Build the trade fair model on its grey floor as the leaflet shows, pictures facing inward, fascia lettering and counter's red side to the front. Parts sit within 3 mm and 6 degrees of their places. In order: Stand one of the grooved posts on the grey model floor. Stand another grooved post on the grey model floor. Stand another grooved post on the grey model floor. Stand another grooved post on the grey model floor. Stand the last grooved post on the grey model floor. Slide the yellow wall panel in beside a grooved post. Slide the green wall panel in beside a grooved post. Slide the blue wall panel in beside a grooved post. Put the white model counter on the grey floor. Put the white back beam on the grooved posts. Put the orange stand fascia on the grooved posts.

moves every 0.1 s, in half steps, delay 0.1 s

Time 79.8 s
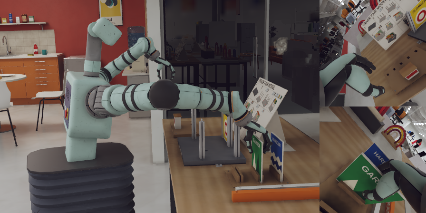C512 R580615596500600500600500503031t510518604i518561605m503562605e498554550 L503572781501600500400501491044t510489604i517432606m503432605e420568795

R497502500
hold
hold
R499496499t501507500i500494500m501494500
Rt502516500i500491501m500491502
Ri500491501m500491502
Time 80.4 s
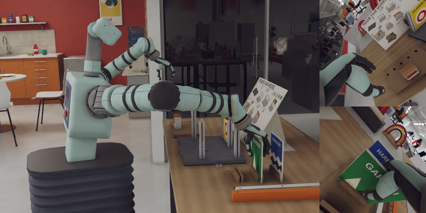C512 R580616595500600500600500503021t510524605i518556606m503557606e499554550 L503572781501600500400501491044t510489604i517432606m503432605e420568795

Ri500491500m500489500
Ri500492499
hold
Rm500497499
Ri499497499m500496498
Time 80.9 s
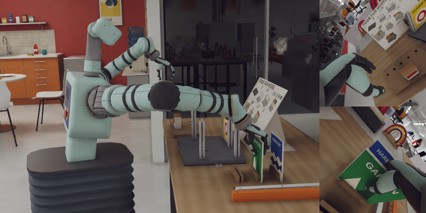C512 R580616595500600500600500503002t512532605i518547606m503547606e498554550 L503572781501600500400501491044t510489604i517432606m503432605e420568795

Rt500502499i499496499m500496498
Rt500503498m501495498
Rt500505497i500496498m501496498
Rt501507497
R497492500t501508497i500498498m500498498
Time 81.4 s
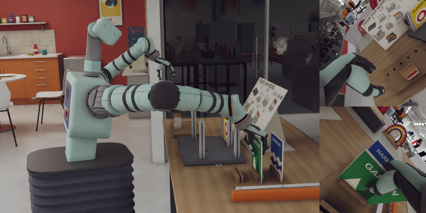C512 R580616595500600500600500503001t511531604i517544605m504544605e498554550 L503572781501600500400501491044t510489604i517432606m503432605e420568795

R497470500
R499442501
R497418500
R499400499
R497396500
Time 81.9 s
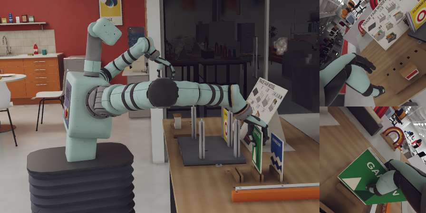C512 R580603595500600500600500503000t512533603i518546604m504545604e496550549 L503572781501600500400501491044t510489604i517432606m503432605e420568795

R497396500
R499396499
R499398504
R493410527
R490426552e525478531
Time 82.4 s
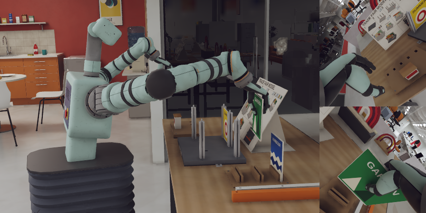C512 R579575597500600501600500503000t512533603i518546604m504545604e498544552 L503572781501600500400501491044t510489604i517432606m503432605e420568795

R487456578e531482537
R484484595e537488542
R483498599e540490548
R483500599
R483502599
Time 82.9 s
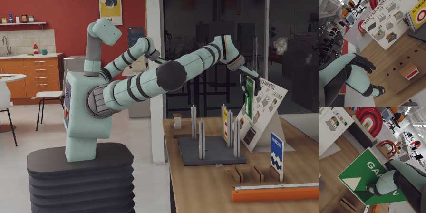C512 R576568623500600500600500503000t512533603i518546604m504545604e507540564 L503572781501600500400501491044t510489604i517432606m503432605e420568795

R481502598
R481502598
R483502596
R484502589
R486500579
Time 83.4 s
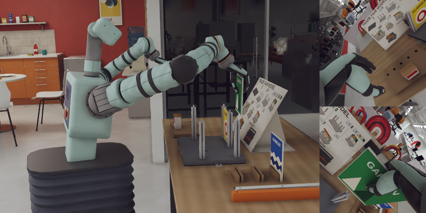C512 R572569648500600500600500503000t512533603i518546604m504545604e516537582 L503572781501600500400501491044t510489604i517432606m503432605e420568795

R487500561
R491498540
R494498517
hold
hold
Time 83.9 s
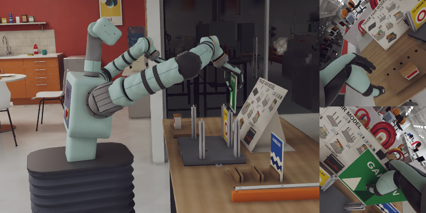C512 R570570661500600500600500503000t512533603i518546604m504545604e518536590 L503572781501600500400501491044t510489604i517432606m503432605e420568795

hold
hold
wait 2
R499496496
hold
hold
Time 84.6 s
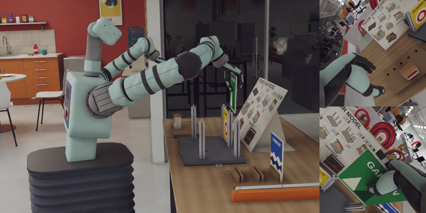C512 R570569660500600500600500503000t512533603i518546604m504545604e518536590 L503572781501600500400501491044t510489604i517432606m503432605e420568795

hold
R497508497497496497500
R497516497497492494500
R497516497499494496500
R499514496
R497512497
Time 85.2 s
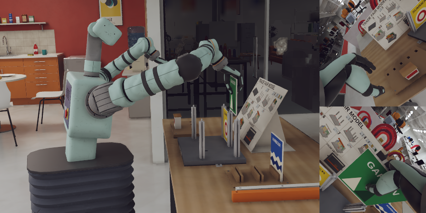C512 R570573660503600499600497507000t512533603i518546604m504545604e519538589 L503572781501600500400501491044t510489604i517432606m503432605e420568795

R497510497
R497506497
hold
hold
hold
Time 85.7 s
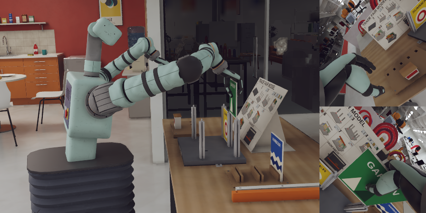C512 R570575660503600499600497507000t512533603i518546604m504545604e519539588 L503572781501600500400501491044t510489604i517432606m503432605e420568795

R501502499
R501508499
R499506499
R499500499
hold
hold
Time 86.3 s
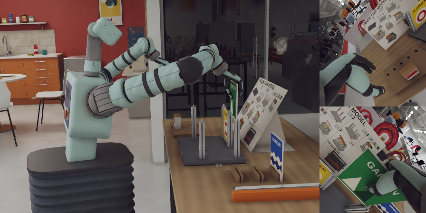C512 R570577660503600499600497507000t512533603i518546604m504545604e519540588 L503572781501600500400501491044t510489604i517432606m503432605e420568795

R497518497
R494540497
R497550497501498499500
R499552496
R497554497500500500500
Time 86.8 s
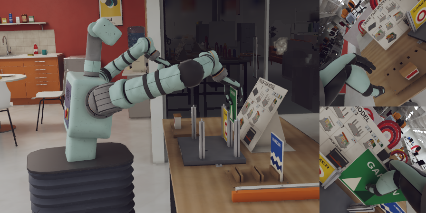C512 R570588660503600499600497508000t512533603i518546604m504545604e521545587 L503572781501600500400501491044t510489604i517432606m503432605e420568795

R497554497
R499554499
R499552499
R497552497
R497550497
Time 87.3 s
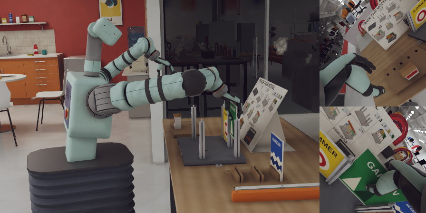C512 R570604660503600499600497508000t512533603i518546604m504545604e522553587 L503572781501600500400501491044t510489604i517432606m503432605e420568795

R499542499
R499532499e504516507
R497524497e503510506
R497518497
R497510497
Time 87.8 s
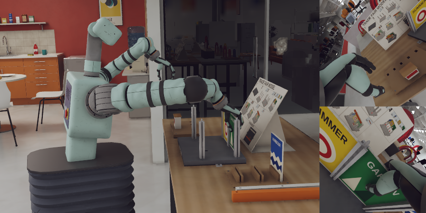C512 R570613660503600498600497508000t512533603i518546604m504545604e523557588 L503572781501600500400501491044t510489604i517432606m503432605e420568795

hold
hold
Rt498487500i500509500m500510500
Rt498483499i499509500m501509499
Rt498482499i498509499m501509498
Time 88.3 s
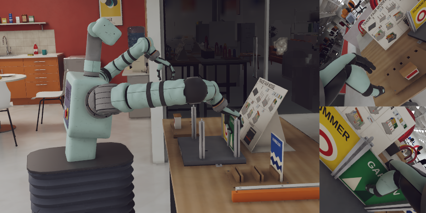C512 R570614660503600499600497508014t510525603i517551604m504551604e523557588 L503572781501600500400501491044t510489604i517432606m503432605e420568795

Rt499489500i499510500m500512500
R499496499t500498501i501508501m499508502
Rt500502501 L497496497
Rt500503501i501501501
hold
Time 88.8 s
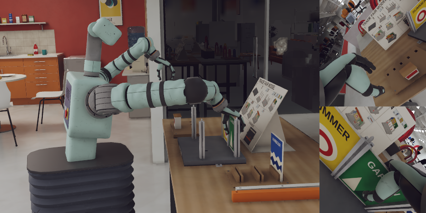C512 R570614660503600499600497508032t510517604i517561605m504562605e523557588 L503572781501600500400501491044t510489604i517432606m503432605e420568795

hold
R497468497
R497436497
R497416497
R500404494
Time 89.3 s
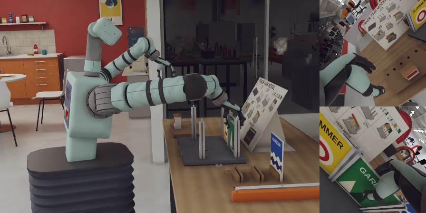C512 R570602660503600499600497508031t510518604i517561605m504562605e522552587 L503572781501600500400501491044t510489604i517432606m503432605e420568795

R507406479
R516418456
R526448432500502500500
R535476414501502501500
R540490404501502501500
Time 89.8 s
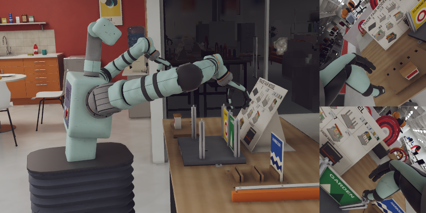C512 R576585647503600499600497507031t510518604i517561605m504562605e517546578 L503572781501600500400501491044t510489604i517432606m503432605e420568795

R538494402
R537494407499502501500
R537494407500502503500
R537494407501502501500
R537496407500502500500
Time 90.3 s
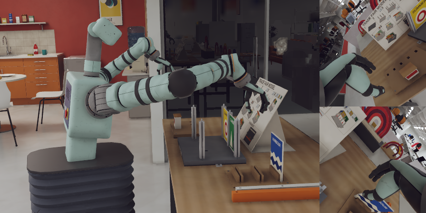C512 R587584620501600500600499505031t510518604i517561605m504562605e511548565 L503572781501600500400501491044t510489604i517432606m503432605e420568795

R537496407500502500500e486502480
R537496410500502500500
R533506419500502500500
R526520435500502500500
R514528460500502500500
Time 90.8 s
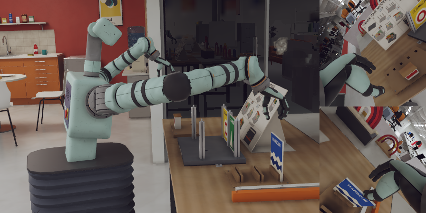C512 R597586597500600500600500504031t510518604i517561605m504562605e508550561 L503572781501600500400501491044t510489604i517432606m503432605e420568795

R504530484
R499518496
hold
hold
hold
hold
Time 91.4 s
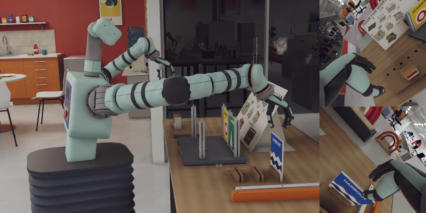C512 R597591595500600500600500503031t510518604i517561605m504562605e508552560 L503572781501600500400501491044t510489604i517432606m503432605e420568795

R499496501
R497496503
hold
hold
hold
R497514500
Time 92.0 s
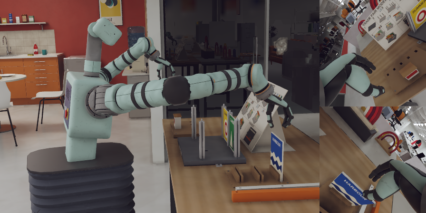C512 R597591596500600500600500503031t510518604i517561605m504562605e508552560 L503572781501600500400501491044t510489604i517432606m503432605e420568795

R496532501
R496544501
R497550500
R497556500
R496556499
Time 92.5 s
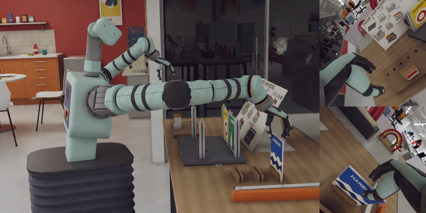C512 R597604596500600500600500503031t510518604i517561605m504562605e508556559 L503572781501600500400501491044t510489604i517432606m503432605e420568795

R496548499
R497540500
R499534499
R499526499
R497514500
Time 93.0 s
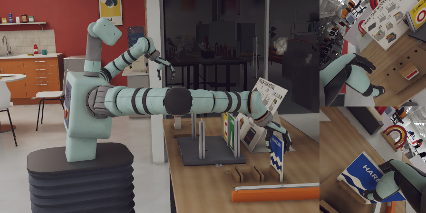C512 R597616596500600500600500503031t510518604i517561605m504562605e509561559 L503572781501600500400501491044t510489604i517432606m503432605e420568795

hold
hold
hold
Rt502513500i501491501m500489501
Rt502515500m500491502
Ri500491500m500490501
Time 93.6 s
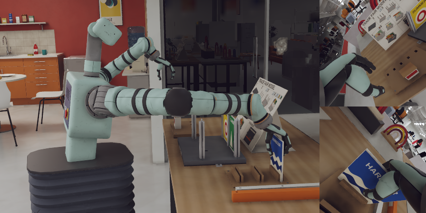C512 R597616596500600500600500503016t511526605i518555606m504555606e509561559 L503572781501600500400501491044t510489604i517432606m503432605e420568795

Ri499491499m500491499
Rt500503500
hold
hold
Rt500503500i500498500m500497499
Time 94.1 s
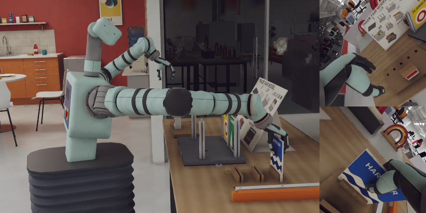C512 R597616596500600500600500503002t511532605i517546606m503546606e509561559 L503572781501600500400501491044t510489604i517432606m503432605e420568795

Rt500504499i501497499m500497498
Rt500505499i501496499m500496498
Rt501506498i501496498
Rt501506497i500496498m500496498
R499492499t501507496i499496498
R499468499
R499440501e497474503
